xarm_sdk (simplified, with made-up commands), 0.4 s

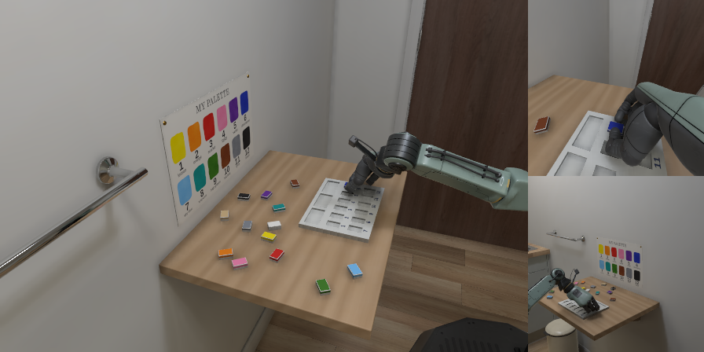R 514 -144 817, 51 -13 -85, -24 -97 0, 7, tips 22 37 129, 24 71 131, 8 54 75, -14 52 67. Base. Camera 531 823 1375, 21 -85 -48, -98 -22 -3
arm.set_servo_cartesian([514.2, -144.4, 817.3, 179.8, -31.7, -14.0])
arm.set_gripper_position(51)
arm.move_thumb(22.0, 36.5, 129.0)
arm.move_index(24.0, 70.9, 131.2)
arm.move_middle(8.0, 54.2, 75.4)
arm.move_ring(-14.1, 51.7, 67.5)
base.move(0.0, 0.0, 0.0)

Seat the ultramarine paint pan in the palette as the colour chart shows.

arm.set_servo_cartesian([514.2, -144.4, 818.5, 179.8, -31.7, -14.0])
arm.set_gripper_position(64)
arm.move_thumb(22.0, 35.5, 129.0)
arm.move_index(24.0, 72.0, 131.2)
arm.move_middle(8.0, 53.8, 75.6)
arm.move_ring(-14.1, 51.8, 67.5)
base.move(0.1, 0.0, 0.0)
